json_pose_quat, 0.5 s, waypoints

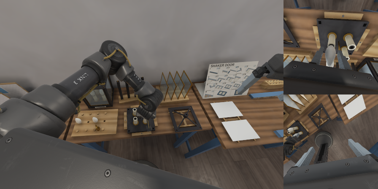R 427 -307 507, 0 0 -100, 0 -100 0, 110. L 441 73 132, 32 6 -94, -17 99 1, 45. Base. Head 14 52. Camera 123 20 773, 60 15 -79, 25 -97 0
{"right": {"position": [0.427, -0.307, 0.507], "rotation": [0.001, 1.000, 0.000, 0.000], "gripper": 0.110}, "left": {"position": [0.441, 0.073, 0.132], "rotation": [0.165, -0.083, 0.983, 0.017], "gripper": 0.045}, "base": [0.000, 0.000, 0.000], "head": [0.249, 0.907]}

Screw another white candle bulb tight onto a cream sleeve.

{"right": {"position": [0.427, -0.309, 0.506], "rotation": [0.000, 1.000, 0.000, 0.000]}, "left": {"position": [0.443, 0.070, 0.132], "rotation": [0.128, -0.619, 0.767, 0.110]}, "head": [0.244, 0.906]}
